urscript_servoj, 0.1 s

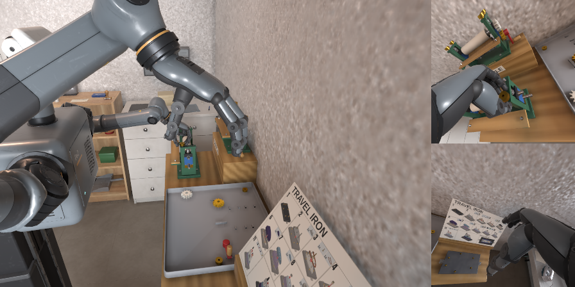R joints 39 121 10 120 110 -97 62, 412 -331 589, 0 0 -100, 91 -42 0, 96, tips 17 -13 122, 29 106 123, 6 107 125, -18 107 121. L joints -26 61 21 130 48 -70 34, 445 458 198, -1 -1 -100, -97 -23 1, 28, tips 17 -24 123, 26 -69 124, 6 -68 124, -13 -40 63. Torso joints 757. Base. Camera 339 -730 775, 20 88 -44, 97 -22 1
servoj([0.6845, 2.1185, 0.1724, 2.0968, 1.9256, -1.6883, 1.0797]) # right
rq_move(0) # right
set_thumb([0.017, -0.013, 0.122]) # right
set_index([0.029, 0.106, 0.123]) # right
set_middle([0.006, 0.107, 0.125]) # right
set_ring([-0.018, 0.107, 0.121]) # right
servoj([-0.4459, 1.0588, 0.3685, 2.2661, 0.8354, -1.2255, 0.5849]) # left
rq_move(181) # left
set_thumb([0.017, -0.024, 0.123]) # left
set_index([0.026, -0.069, 0.124]) # left
set_middle([0.006, -0.068, 0.124]) # left
set_ring([-0.013, -0.040, 0.063]) # left
set_torso([0.757])
set_base([0.000, 0.000, 0.0000])

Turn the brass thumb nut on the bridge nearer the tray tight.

servoj([0.6791, 2.1211, 0.1752, 2.0956, 1.9265, -1.6847, 1.0791]) # right
servoj([-0.3116, 1.0615, 0.1784, 2.2872, 0.5241, -1.5048, 1.1477]) # left
set_index([0.025, -0.068, 0.124]) # left
set_ring([-0.013, -0.040, 0.066]) # left
